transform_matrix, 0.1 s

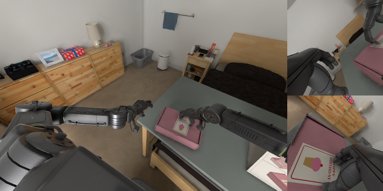R 525 -26 888, 1 -6 -100, 43 90 -5, 49, tips 13 8 104, 18 69 105, 3 70 105, -11 71 103, -22 70 93. L 442 187 958, 46 -12 -88, -85 23 -47, 50, tips 13 -8 104, 20 -71 105, 5 -71 105, -9 -33 56, -18 -33 50. Base. Head 28 46. Camera 123 39 1445, 61 32 -72, 47 -88 0
right matrix: -0.902 0.432 0.011 0.525 0.431 0.901 -0.058 -0.026 -0.035 -0.048 -0.998 0.888; gripper: 0.049; thumb: 0.013 0.008 0.104; index: 0.018 0.069 0.105; middle: 0.003 0.070 0.105; ring: -0.011 0.071 0.103; little: -0.022 0.070 0.093
left matrix: -0.257 -0.852 0.456 0.442 -0.966 0.228 -0.119 0.187 -0.002 -0.471 -0.882 0.958; gripper: 0.050; thumb: 0.013 -0.008 0.104; index: 0.020 -0.071 0.105; middle: 0.005 -0.071 0.105; ring: -0.009 -0.033 0.056; little: -0.018 -0.033 0.050
base: 0.000 0.000 0.000
head: 0.488 0.803

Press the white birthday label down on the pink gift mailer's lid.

right matrix: -0.902 0.433 0.010 0.526 0.431 0.900 -0.063 -0.027 -0.036 -0.052 -0.998 0.885; gripper: 0.050; thumb: 0.013 0.008 0.105; index: 0.018 0.071 0.105; middle: 0.003 0.071 0.106; little: -0.023 0.073 0.091
left matrix: -0.257 -0.853 0.454 0.443 -0.966 0.228 -0.119 0.187 -0.002 -0.470 -0.883 0.958; middle: 0.005 -0.070 0.105; ring: -0.009 -0.034 0.055
head: 0.486 0.803
